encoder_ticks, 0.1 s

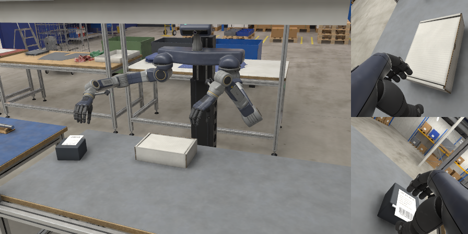R joints 84 78 -80 77 110 -41 -38, 575 -460 147, 43 13 -89, 86 23 45, 60, tips 15 9 124, 21 84 125, 4 84 126, -12 85 122, -28 87 109. L joints 37 63 -39 100 66 -102 -5, 493 159 187, 0 0 -100, -71 71 0, 60, tips 15 -9 124, 22 -85 125, 4 -84 125, -13 -85 122, -27 -87 110. Torso joints 489. Base. Camera 1872 579 793, -86 -34 -37, -36 93 -3
2999,2932,1139,2927,3295,1586,1619,60,15,9,124,21,84,125,4,84,126,-12,85,122,-28,87,109,2469,2767,1600,3189,2796,882,1986,60,15,-9,124,22,-85,125,4,-84,125,-13,-85,122,-27,-87,110,489,0,0,2048

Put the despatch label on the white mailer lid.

2976,2912,1193,2831,3335,1529,1515,60,15,9,124,21,84,125,4,85,126,-12,84,122,-28,87,109,2470,2766,1600,3189,2796,882,1985,60,14,-9,125,22,-84,125,4,-84,126,-13,-84,122,-27,-86,109,489,0,0,2048
